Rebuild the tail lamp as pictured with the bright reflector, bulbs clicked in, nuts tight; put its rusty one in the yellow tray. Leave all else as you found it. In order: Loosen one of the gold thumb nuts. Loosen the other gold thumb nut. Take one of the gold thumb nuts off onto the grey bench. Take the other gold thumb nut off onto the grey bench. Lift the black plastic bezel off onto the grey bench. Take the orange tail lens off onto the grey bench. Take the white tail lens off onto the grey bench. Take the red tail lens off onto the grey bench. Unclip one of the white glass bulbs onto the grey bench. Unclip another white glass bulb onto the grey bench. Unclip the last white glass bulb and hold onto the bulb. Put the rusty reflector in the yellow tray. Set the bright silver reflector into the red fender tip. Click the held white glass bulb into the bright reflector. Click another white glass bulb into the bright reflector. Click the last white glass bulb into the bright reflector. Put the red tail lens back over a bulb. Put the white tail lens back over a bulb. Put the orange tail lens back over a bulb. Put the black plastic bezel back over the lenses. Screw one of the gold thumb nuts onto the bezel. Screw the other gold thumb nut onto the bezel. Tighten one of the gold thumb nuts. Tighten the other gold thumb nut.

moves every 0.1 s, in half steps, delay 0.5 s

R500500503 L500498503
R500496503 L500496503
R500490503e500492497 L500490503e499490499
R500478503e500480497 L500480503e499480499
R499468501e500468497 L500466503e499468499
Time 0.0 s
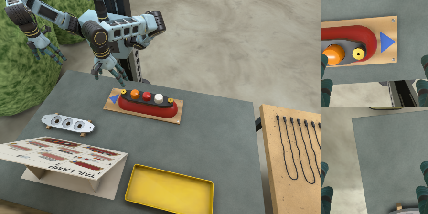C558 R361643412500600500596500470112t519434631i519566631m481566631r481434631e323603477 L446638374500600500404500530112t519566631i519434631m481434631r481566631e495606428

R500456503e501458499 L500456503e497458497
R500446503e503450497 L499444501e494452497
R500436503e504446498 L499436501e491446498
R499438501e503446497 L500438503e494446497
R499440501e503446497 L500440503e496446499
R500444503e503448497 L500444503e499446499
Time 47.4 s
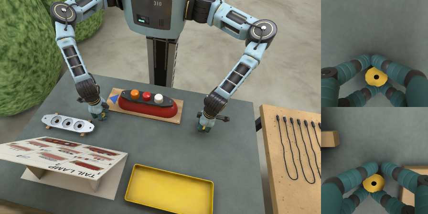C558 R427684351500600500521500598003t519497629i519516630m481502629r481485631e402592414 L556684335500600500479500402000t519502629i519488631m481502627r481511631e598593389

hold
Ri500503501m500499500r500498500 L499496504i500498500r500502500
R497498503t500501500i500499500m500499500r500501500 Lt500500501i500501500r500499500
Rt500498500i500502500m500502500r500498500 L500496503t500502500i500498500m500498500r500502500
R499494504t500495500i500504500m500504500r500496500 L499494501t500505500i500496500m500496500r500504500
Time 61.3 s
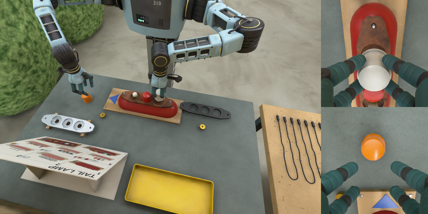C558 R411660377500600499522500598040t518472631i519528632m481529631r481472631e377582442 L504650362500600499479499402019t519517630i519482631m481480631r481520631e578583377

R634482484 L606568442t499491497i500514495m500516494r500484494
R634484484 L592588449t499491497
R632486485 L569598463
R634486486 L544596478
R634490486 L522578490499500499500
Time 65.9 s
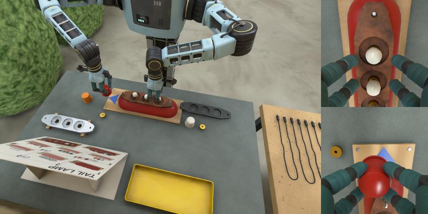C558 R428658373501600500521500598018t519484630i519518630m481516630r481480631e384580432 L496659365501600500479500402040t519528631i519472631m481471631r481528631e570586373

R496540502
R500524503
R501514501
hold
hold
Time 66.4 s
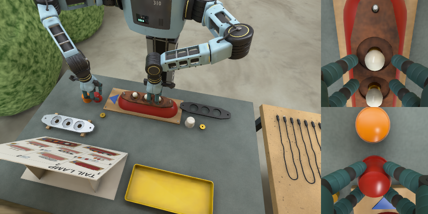C558 R416675375501600500521499598020t519482630i519518630m481518630r481480631e381587435 L496664365500600500479500402040t519528631i519472631m481471631r481528631e569588373

hold
Ri501485494m501487496r501516494 L501498501500502500500t500488500i500512500m500512500r500488500
Ri501485494m501487496r501516494
Ri501484494m501487496r501516494 Lt500488500i500512500m500512500r500488500
Ri501484494m501487496r501516494 L501500501t500497500i500503500m500503500r500497500
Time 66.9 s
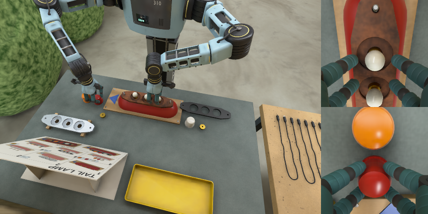C558 R416679375500600500521500598020t519482630i519518630m481519630r481481631e381589434 L496664365500600500479500402040t519528631i519472631m481471631r481528631e569588373

Ri501484494m501487496r501516494 Lt500495498i500507497m500507497r500493497
Ri501484494m502487496r502516494 Lt500489494i500518491m500516492r500484492
Ri502484494m502487496r502516494 Lt500482491i500527486m500525487r500476487
Ri502484494m502487496r502516494 Lt500483492i500526487m500520489
Ri502484494m502487496r502516494 Lt500481493i500527488m500515493r500486493
Ri502484494m502487496r502516494 Li500527487m500514493
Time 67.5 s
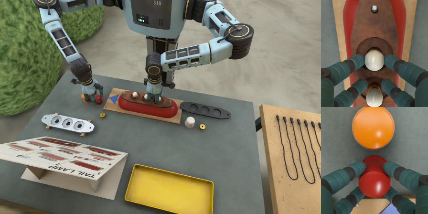C558 R416679375500600500521500598020t519482630i519518630m481519630r481481631e381589434 L496663365500600500478500402022t519519632i519481632m481483631r481516631e569588373

Rt498508497i502484494m502487496r502516494
Ri502484494m502487496r502516494
Ri502484494m502487496r502516494
Ri502484494m502487496r502516494
Ri502484494m502487496r502516494 L500494503
Ri502484494m502487496r502516494 L500488503
Ri502484494m502487496r502516494
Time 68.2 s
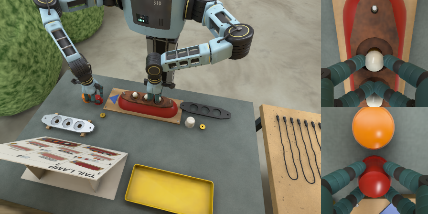C558 R416679375500600500521500598020t519482630i519518630m481519630r481481631e381589434 L496664365500600500478500402018t519517630i519483630m481495626r481505626e569588373

R500500503i502484494m502487496r502516494 L500490503500498500500
Ri502484494m502487496r502516494 L500492503
Ri502484494m502487496r502516494
Ri502484494m502487496r502516494
Ri502484494m502487496r502516494
Ri502484494m502487496r502516494 L500494503t499475486i500537477m500524483r500476483
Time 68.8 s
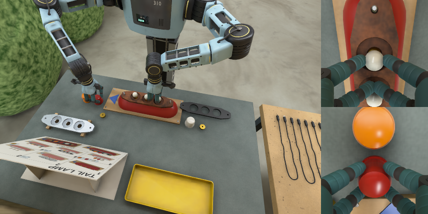C558 R416679375500600500521500598020t519482630i519518630m481519630r481481631e381589434 L496663365500600500478500402017t519516630i519483630m481495626r481505626e570588373

Ri502484494m502487496r502516494 L500494503500502500500t499472484i500541472m500528479r500472479
Rt499508498i502484494m502487496r502516494 Lt500470483i500542470m500530477r500470477
Ri502484494m502487496r502516494
Ri502484494m502487496r502516494 Li500542470
Ri502484494m502487496r502516494 L500490503
Ri502484494m503487496r502516494 L500490503499498499500
Ri502484494m503487496r503516494 L500492503
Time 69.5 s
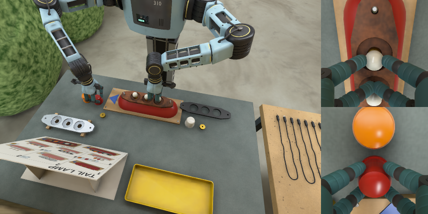C558 R416679375500600500521500598020t519482630i519518630m481519630r481481631e381589434 L496663365499600501478500402016t518515630i519484630m481495626r481505626e570588373

Ri503484494m503487496r503516494
Ri503484494m503487496r503516494
Ri503484494m503487496r503516494
Ri503484494m503487496r503516494
Rt499506498i502488496m502490497r502512496 Lt499473485i500540473m500527480r500473480
R501498501t500502499i501496499m501497499r501504499 Lt499478490i500533481m500521487r500480488
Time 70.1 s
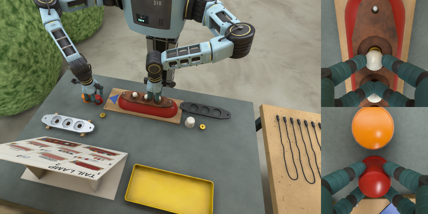C558 R416679375500600500521500598020t519482630i519518630m481519630r481481631e381589434 L496661365500600500479500402015t519515630i519484630m481495626r481504626e570587373

Rt500499500i500501500m500501500r500499500 Lt500484494i500526488m500513493r500487494
Rt500497500i500503500m500503500r500497500 Lt500489497i500518493m500506498r500495498
Rt500495500i500505500m500505500r500495500 Lt500492497i500514495m500502499r500498499
Rt499491500i500508500m500508500r500492500 Lt500493498i500511496m500500501r500501500
Rt499491500i500509500m500508500r500492500 Lt500494498i500509497m500498501r500502501
Rt500495500i500505500m500504500r500496500 Lt500495499i500508498m500497501r500503501
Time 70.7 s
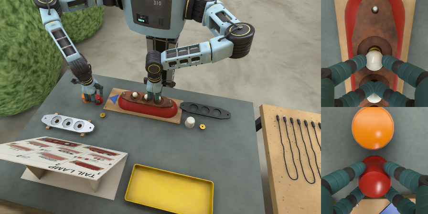C558 R416679375500600500521500598021t519481630i519519631m481520630r481480631e381589434 L496662365500600500479500402016t518516630i519483630m481495627r481505626e570587373

R500494503 L501496501t500496499i500507498m500497501r500504501
R501478501t500501500 L501484501t500497499i500506498m500496501r500504501
R504456501i500499500r500501500 L503472500r500503501
R520424499 L511470485t500497499i500505498m500497501r500502501
R542402498 L519478464i500505499r500502501
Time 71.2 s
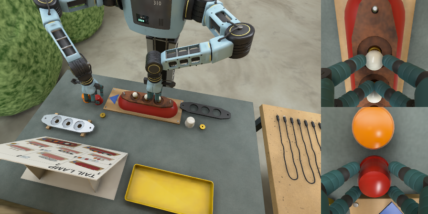C558 R416679375500600500521500598040t518472631i519528631m481528631r481472631e381589434 L496662365500600500479500402018t519517631i519482631m481492628r481507628e570587373

R575402495e523456478 L536490433
R602418492e539456460 L548500408
R626442490 L557510392i500505499
R638464488 L560518390
R645480489 L557534395t500497500m500499501
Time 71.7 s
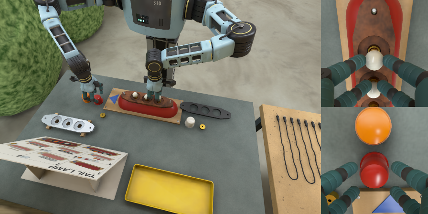C558 R417671375500600500521500598040t518472631i519528631m481529631r481472631e381584435 L497658363500600500479500402019t519517631i519482631m481488629r481511629e571586374

R647492490 L551550406
R647498490 L539572427m500499500
R642504489 L527582449r500501501e480532492
R623512493 L516578471
R596522495 L508562488
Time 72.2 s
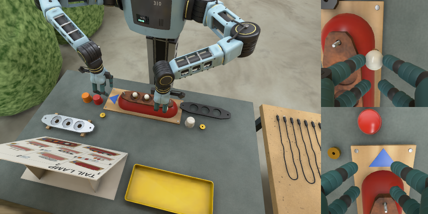C558 R440657372499600500522500598040t518472631i519528631m481529631r481472631e392578424 L507659343500600501479501402019t519517631i519482631m481488630r481513630e575589375

R558530499 L501542499
R527532500 L499526501
R509528502 L497514503
R501520501
R499512501
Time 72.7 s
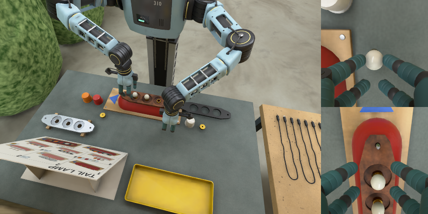C558 R469657370499600501521500598040t518472631i519528631m481529631r481472631e411579411 L514674330500600501479501402019t519517632i519482631m481487630r481513630e572595373

hold
hold
hold
hold
Rt500511500i500488500m500489500r500512500
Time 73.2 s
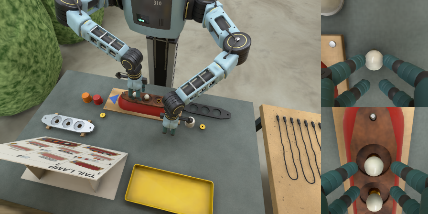C558 R474663370500600500521500598040t518472631i519528631m481529631r481472631e414582409 L514678330500600500479500402019t519517632i519482631m481487630r481514630e572596373

hold
R499498501500502500500t500511500i500488500m500489500r500512500
Rt500509500i500495500m500489500r500506500
Rt500499500i500500499m500496500r500505500
R500500503t500498500i500500499m500496500r500505500
Rt500505498i500492497m500496498r500506498
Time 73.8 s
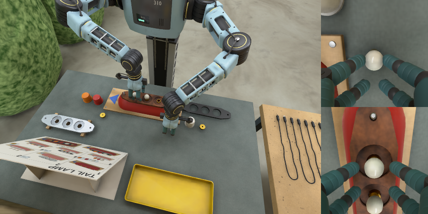C558 R474663370500600500521500598025t518479631i519521631m481522631r481479631e414582409 L514678330500600500479500402019t519517632i519482631m481487630r481514630e571596373

Rt500514496i500481493m500486494r500515493
Rt500521492i500472487m500477488r500523487
Rt500521491i500470486m500477488r500522487
Rm500482490
Rr500517490
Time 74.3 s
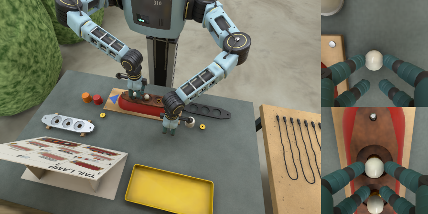C558 R474663370500600500522500597022t518481631i519519631m481513631r481488631e414582409 L514678330500600500479500402019t519517632i519482631m481487630r481514630e571596373

Ri500471485
hold
R500494503500498500500
R500490503
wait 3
R499496501
hold
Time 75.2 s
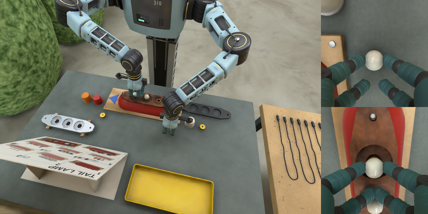C558 R474663370500600500522500598017t518483631i519517631m481506627r481495627e414582409 L514678330500600500479500402019t519517632i519482631m481487630r481514630e571596373

hold
Rt500515494i500477490m500489494r500511494 L500500503t500499499i500502499
Rt500512496i500482493m500494497r500506497 Lt500501500i500501500
Rt500509497i500486495m500497499r500503499 Lt500502500i500498500m500498500r500502500
Rt500507498i500488496m500499500r500501500 Lt500504500i500496500m500495500r500505500
